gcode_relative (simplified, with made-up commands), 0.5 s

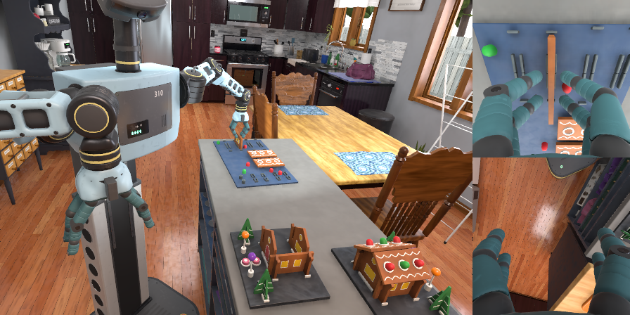R 331 -289 291, 0 0 -100, 36 93 0, 112, tips 19 -66 131, 19 66 131, -19 66 131, -19 -66 131. L -23 758 78, 0 0 -100, 67 74 0, 21, tips 19 19 131, 19 -19 131, -19 -19 131, -19 19 131. Base. Camera 728 -538 653, -45 78 -43, 84 53 8

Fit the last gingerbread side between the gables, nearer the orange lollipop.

T2 G91 G1 X0.1 Y0.1 Z-1.5 A0.0 B0.0 C0.0 S10.5
T2 M100 (thumb) 0.0 -4.5 0.0
T2 M100 (index) 0.0 5.9 0.1
T2 M100 (middle) 0.0 5.1 0.1
T2 M100 (ring) 0.0 -4.8 0.0
